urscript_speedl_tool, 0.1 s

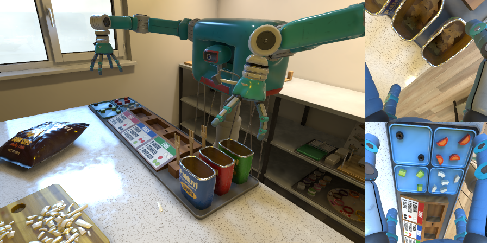R -369 255 1136, 0 100 -1, 100 0 -8, 126, tips 0 -73 123, 72 0 123, 0 72 123, -72 0 123. L 155 266 546, -17 98 -12, -57 0 82, 114, tips 0 64 123, 96 0 108, 0 -64 123, -96 0 108. Base. Camera 449, 1 42 91, 100 -2 0

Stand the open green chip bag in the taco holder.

speedl(in_tool([0.000, 0.000, 0.000, 0.00, 0.00, 0.00]), a=5) # right
rq_move(0) # right
set_thumb([0.000, 0.000, 0.000]) # right
set_index([0.000, 0.000, 0.000]) # right
set_middle([0.000, 0.000, 0.000]) # right
set_ring([0.000, 0.000, 0.000]) # right
speedl(in_tool([-0.073, 0.049, 0.163, 0.01, 0.00, -0.04]), a=5) # left
rq_move(24) # left
set_thumb([0.000, 0.000, 0.000]) # left
set_index([0.000, 0.000, 0.000]) # left
set_middle([0.000, 0.000, 0.000]) # left
set_ring([0.000, 0.000, 0.000]) # left
set_base([0.000, 0.000, 0.00])
